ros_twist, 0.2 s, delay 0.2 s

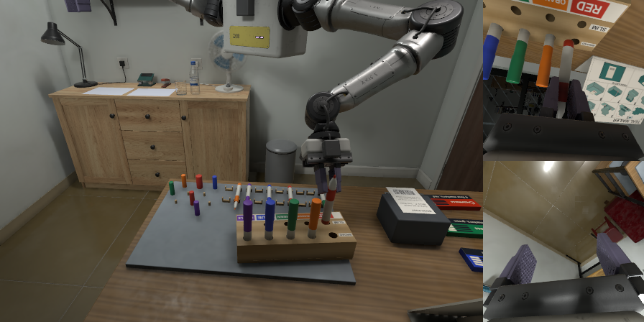R 565 -312 1305, 0 0 -100, 0 100 0, 94. L 429 571 953, 44 48 -76, -73 68 1, 17. Camera 911 791 1279, -62 -63 -47, -71 70 0

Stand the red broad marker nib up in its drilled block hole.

right_twist: {linear: {x: 0.000, y: 0.000, z: 0.000}, angular: {x: 0.00, y: 0.00, z: 0.00}}
right_gripper: {position: 0.094}
left_twist: {linear: {x: 0.003, y: 0.008, z: -0.008}, angular: {x: 0.04, y: 0.01, z: -0.01}}
left_gripper: {position: 0.014}
